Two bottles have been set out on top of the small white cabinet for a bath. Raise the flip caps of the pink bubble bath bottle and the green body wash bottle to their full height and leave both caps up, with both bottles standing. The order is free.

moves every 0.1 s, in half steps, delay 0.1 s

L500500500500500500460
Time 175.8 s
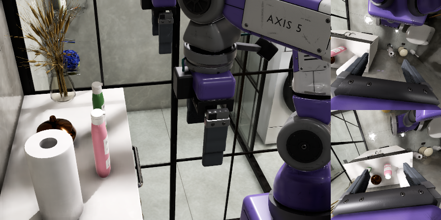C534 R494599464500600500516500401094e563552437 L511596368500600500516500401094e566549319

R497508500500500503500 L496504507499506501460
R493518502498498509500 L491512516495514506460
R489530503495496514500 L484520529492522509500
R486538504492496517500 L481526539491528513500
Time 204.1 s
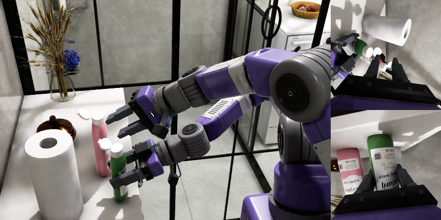C534 R461678436408534481520500402059e573637491 L466641437419557514444418510035e550572372

R545480554500494503500 L515482498
R548490578502492504500 L521482498500498497500
R527496592500488503500 L521480498
R502500599499488501500 L515482498500500497500
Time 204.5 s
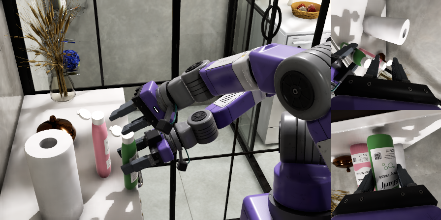C534 R469674448408533477524500403059e589630489 L470637436420558514443419509035e551569370

R487500601500488500500 L515484498498500496500
R477500597500488500500 L517484496
R469498594500488500500 L520482499500500497500
R459500590500488500500 L518480498500500497500
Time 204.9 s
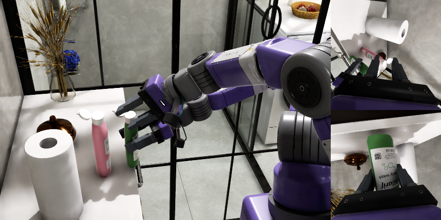C534 R466674470411533468534500406059e587629489 L473633436421560513441420510035e553567368

R449500586501488501500 L517482496
R440500581500490500500 L517484496500498497500
R439498579500490500500 L518482498498498496500
R439498577500490500500 L518482498
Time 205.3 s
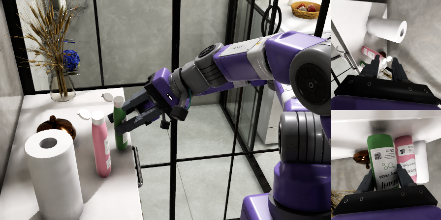C534 R454674488414532460542500409059e571633491 L477629435422561513439421510035e555565366

R441500571501492501500 L515484498500500497500
R445502564500494500500 L515484498500500497500
R456506555500494500500 L514484496500500497500
R464506546 L515484498500500497500
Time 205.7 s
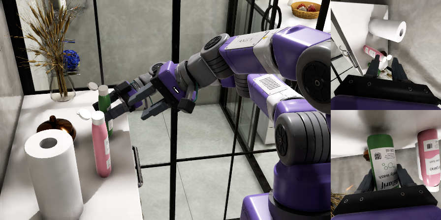C534 R442675502417532454549500413059e548638487 L481626435423563512438422510035e556563363

R477512528503498500500 L513486498
R489520512501498499535 L510490498
R499518504500500500500 L507494498
hold
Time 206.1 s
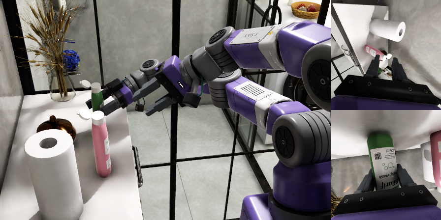C534 R438678507419533452551500414059e537642483 L483623434424564512437423510035e557562362

hold
hold
hold
hold
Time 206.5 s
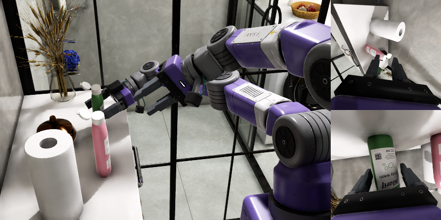C534 R438678507418532452550500414093e538642483 L483623434424564512437423510035e557562362

hold
hold
hold
R520498513
R544494526
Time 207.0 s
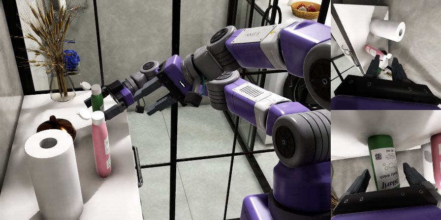C534 R440678508418533452550500414094e539642483 L483623434424564512437423510035e557562362

R567490539
R579490544
R585492550
R582492547 L500500500
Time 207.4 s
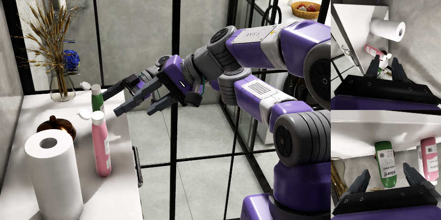C534 R456676517418532453550500413094e548640487 L483623434424564512437423510035e557562362

R566492538
R548494527
R525498514
R507500504
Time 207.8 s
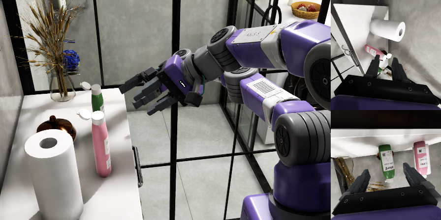C534 R466675523418532453550500413094e551640488 L484623434424564512437423510035e557562362

hold
hold
hold
hold
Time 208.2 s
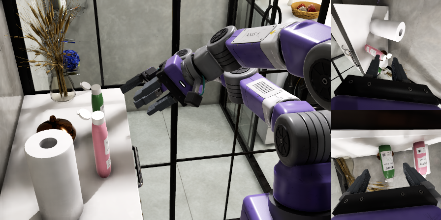C534 R466675523418532453550500414094e551640488 L483623434424564512437423510035e557562362

R500500500
hold
hold
hold
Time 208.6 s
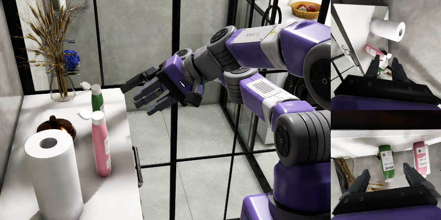C534 R466675523418532452550500414094e551640488 L483623434424564512437423510035e557562362

hold
hold
hold
hold
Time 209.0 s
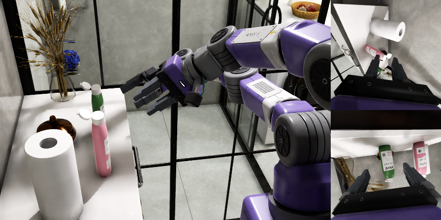C534 R466675523418532452550500414094e551640488 L483623434424564512437423510035e557562362

done
